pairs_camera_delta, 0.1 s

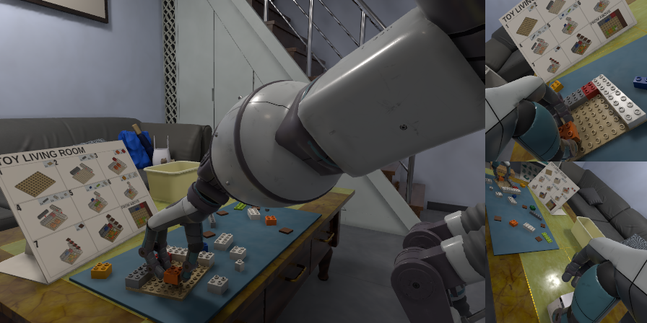R 377 -119 1340, -2 99 16, -98 2 -20, 50, tips 22 23 153, 30 93 155, 6 93 154. L -136 216 631, -4 99 17, 95 9 -30, 27, tips 21 -34 153, 34 -82 155, 9 -82 154. Camera 369, 1 -99 -16

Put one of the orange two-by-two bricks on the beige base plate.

R: position x=+0 y=+0 z=+0 grip=-1 thumb thumb_x=+0 thumb_y=+0 thumb_z=+0 index index_x=+0 index_y=+0 index_z=+0 middle middle_x=+0 middle_y=+0 middle_z=+0 | L: position x=+0 y=+3 z=+0 rotation rx=-0.1 ry=+0.1 rz=+0.0 grip=-15 thumb thumb_x=+1 thumb_y=-9 thumb_z=-2 index index_x=-1 index_y=+5 index_z=-1 middle middle_x=+0 middle_y=+3 middle_z=-1
